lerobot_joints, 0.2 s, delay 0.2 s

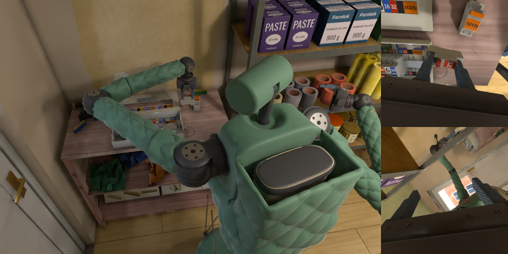R joints -48 29 69 134 -30 76 -132, 281 -517 272, 50 86 5, -31 23 -92, 110. L joints 90 32 -92 110 89 -88 54, 696 20 151, 0 0 -100, -41 -91 0, 44. Torso joints 691. Base. Camera -461 454 1139, 66 -26 -71, -38 -92 -2
{"right_j1.pos": -47.6, "right_j2.pos": 29.0, "right_j3.pos": 68.5, "right_j4.pos": 133.8, "right_j5.pos": -29.9, "right_j6.pos": 76.2, "right_j7.pos": -132.2, "right_grip.pos": 100, "left_j1.pos": 89.9, "left_j2.pos": 32.5, "left_j3.pos": -91.8, "left_j4.pos": 110.1, "left_j5.pos": 88.8, "left_j6.pos": -88.2, "left_j7.pos": 53.5, "left_grip.pos": 40, "t1.pos": 690.9, "forward.pos": 0.0, "left.pos": 0.0, "turn_left.pos": 0.0}

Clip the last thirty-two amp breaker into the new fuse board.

{"right_j1.pos": -47.6, "right_j2.pos": 29.1, "right_j3.pos": 68.6, "right_j4.pos": 133.8, "right_j5.pos": -29.8, "right_j6.pos": 76.2, "right_j7.pos": -132.1, "right_grip.pos": 100, "left_j1.pos": 89.8, "left_j2.pos": 41.0, "left_j3.pos": -91.5, "left_j4.pos": 116.4, "left_j5.pos": 88.7, "left_j6.pos": -88.8, "left_j7.pos": 98.2, "left_grip.pos": 29, "t1.pos": 689.4, "forward.pos": 0.0, "left.pos": 0.0, "turn_left.pos": 0.0}
